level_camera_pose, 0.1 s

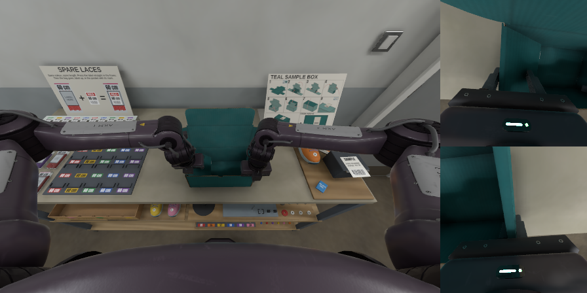R 137 600 282, 0 100 -1, 100 0 2, 9. L -111 553 319, 5 95 31, 100 -6 2, 57. Base. Head 0 52. Camera 1494, 0 79 61, 100 0 0
R534650321500600499600500502009 L472638330505595531600494502057 B500500500 E500500

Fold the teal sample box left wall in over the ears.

R535651320500600498600500502005 L472642331501595531600498502047
